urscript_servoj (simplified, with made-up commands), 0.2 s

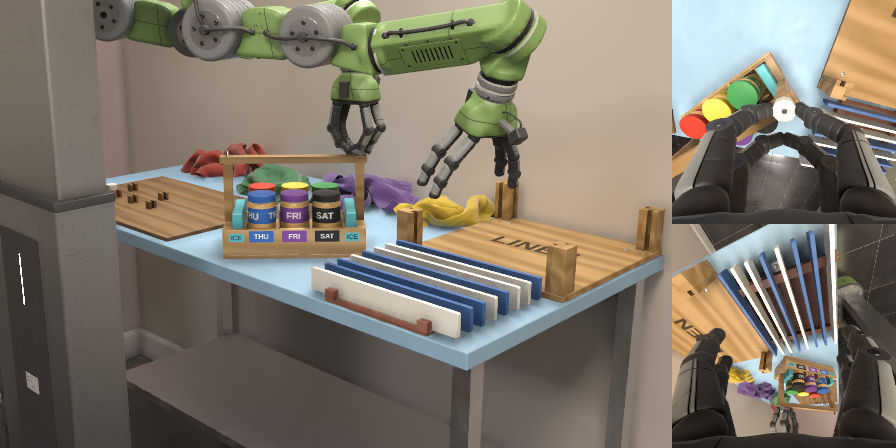R joints 70 15 61 24 128 154 -113, 291 -607 223, 11 33 -94, -95 31 0, 126, tips 18 -74 147, 18 74 147, -18 74 147, -18 -74 147. L joints -53 26 42 34 135 127 -70, 415 -243 207, 0 0 -100, 22 -97 0, 18, tips 20 17 146, 18 -17 146, -18 -5 141, -18 5 141. Torso joints 848. Base. Camera -818 -1402 532, 69 67 -27, 70 -71 0
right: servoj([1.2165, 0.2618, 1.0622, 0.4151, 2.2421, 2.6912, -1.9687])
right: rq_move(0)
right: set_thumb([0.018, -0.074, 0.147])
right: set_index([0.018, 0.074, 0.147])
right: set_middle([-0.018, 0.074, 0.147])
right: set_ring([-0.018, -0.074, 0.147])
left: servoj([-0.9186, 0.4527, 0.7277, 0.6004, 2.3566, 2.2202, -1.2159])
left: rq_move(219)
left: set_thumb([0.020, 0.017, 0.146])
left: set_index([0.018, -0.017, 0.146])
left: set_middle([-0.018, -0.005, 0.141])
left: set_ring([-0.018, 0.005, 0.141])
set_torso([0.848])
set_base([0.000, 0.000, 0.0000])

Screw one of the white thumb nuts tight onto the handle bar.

right: servoj([1.2167, 0.2599, 1.0645, 0.4156, 2.2417, 2.6917, -1.9693])
left: servoj([-0.9191, 0.4462, 0.7378, 0.6032, 2.3495, 2.2278, -1.2204])
left: rq_move(248)
left: set_thumb([0.019, -0.015, 0.128])
left: set_index([0.017, 0.028, 0.116])
left: set_middle([-0.018, 0.025, 0.121])
left: set_ring([-0.018, -0.024, 0.121])
set_base([0.000, 0.000, 0.0001])
